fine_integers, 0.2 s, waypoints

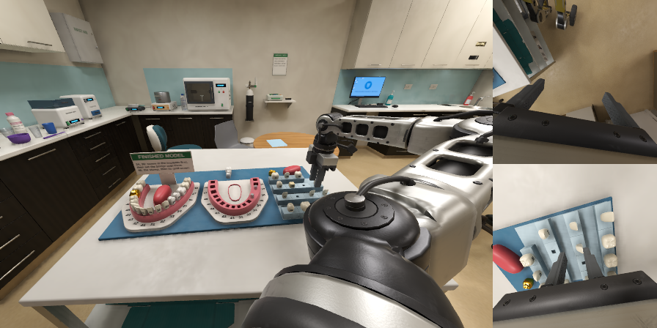R 139 -632 948, 2 -1 -100, -59 81 -2, 32. L 377 298 1240, 0 0 -100, 0 100 0, 110. Base. Head -58 28. Camera 88 -77 1280, 47 -75 -47, -85 -53 0
13923,-63230,94772,-9685,29732,-277,3170,37683,29828,124046,-20,31414,-4,11000,0,0,0,-10143,4881

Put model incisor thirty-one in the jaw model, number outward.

10421,-65173,94772,-9829,29721,-297,3170,37693,29814,124061,-18,31410,4,11000,-55,-3,0,-10129,4880
